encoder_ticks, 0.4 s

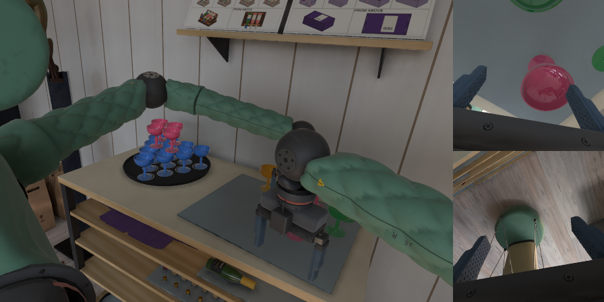R joints 96 59 -79 141 -76 98 -97, 483 -207 234, 0 0 -100, 0 -100 0, 110. L joints 104 22 -107 88 103 -79 96, 836 -14 146, 0 1 -100, 54 -84 -1, 108. Torso joints 644. Base. Camera 81 -407 611, 68 63 -37, 69 -72 6
3137,2723,1152,3653,1184,3162,944,110,3231,2296,833,3054,3220,1145,3145,108,644,0,0,2048

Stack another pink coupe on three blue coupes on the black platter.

3137,2720,1152,3654,1184,3162,947,110,3220,2252,838,3027,3220,1154,3150,108,644,0,0,2048
